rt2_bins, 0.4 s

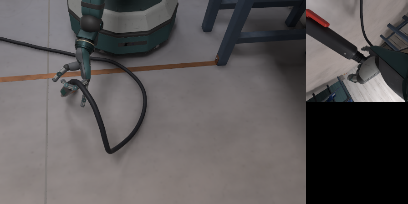R 648 -313 320, 48 -86 -18, 73 51 -46, 55, tips 15 16 124, 25 136 105, 5 37 107. Base. Camera 1278 -227 1102, -54 21 -81, 22 97 10

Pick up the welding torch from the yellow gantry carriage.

0 126 124 128 128 128 127 110 128 128 128 128 128 128 128 128 128 128 128 128
